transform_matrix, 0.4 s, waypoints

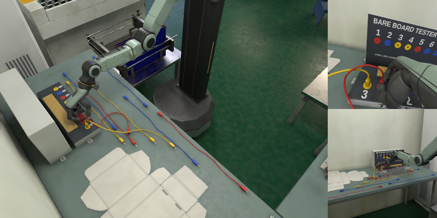R 852 116 812, 12 37 -92, 97 -23 3, 0, tips 25 42 129, 24 68 130, 8 54 75, -14 52 67. Base. Camera 999 916 1761, -41 -48 -78, -76 66 0
matrix: 0.204 0.972 0.117 0.852 0.897 -0.234 0.374 0.116 0.391 0.028 -0.920 0.812; gripper: 0.000; thumb: 0.025 0.042 0.129; index: 0.024 0.068 0.130; middle: 0.008 0.054 0.075; ring: -0.014 0.052 0.067
base: 0.000 0.000 0.000

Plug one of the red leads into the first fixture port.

matrix: 0.206 0.972 0.112 0.851 0.901 -0.234 0.365 0.115 0.381 0.026 -0.924 0.797; thumb: 0.028 0.070 0.111; index: 0.031 0.043 0.110; middle: 0.008 0.055 0.074
